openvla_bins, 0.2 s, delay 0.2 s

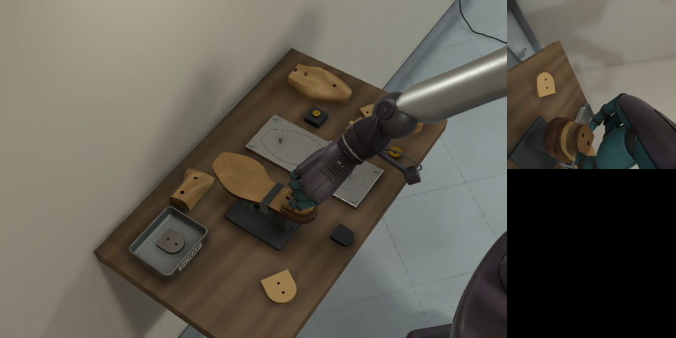R 87 44 1195, -43 22 88, -59 67 -45, 23, tips 16 19 124, 15 70 125, 7 45 63, -10 43 56, -22 42 51. Camera 1158, -5 -59 -80

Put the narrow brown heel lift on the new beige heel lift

128 129 130 128 128 128 21 128 128 128 128 128 128 128 128 128 128 128 128 128 128 128
